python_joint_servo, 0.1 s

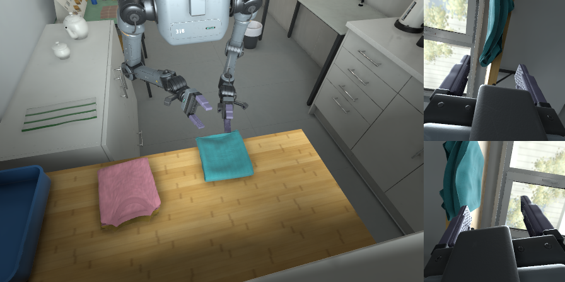R joints -20 14 -32 132 17 -22 -113, 449 -65 974, 94 32 -8, -2 32 95, 84. L joints -29 5 -27 118 10 2 -98, 428 52 884, 96 -28 0, 0 0 -100, 76. Torso joints 388. Base. Camera 1063 -230 1600, -60 20 -77, 28 96 3
right.servo_j([-0.345, 0.241, -0.559, 2.307, 0.300, -0.390, -1.966])
right.gripper.move(0.084)
left.servo_j([-0.501, 0.089, -0.470, 2.052, 0.168, 0.030, -1.713])
left.gripper.move(0.076)
torso.move(0.388)
base.move(0.000, 0.000, 0.000)

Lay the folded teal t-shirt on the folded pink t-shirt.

right.servo_j([-0.391, 0.243, -0.556, 2.284, 0.314, -0.305, -1.915])
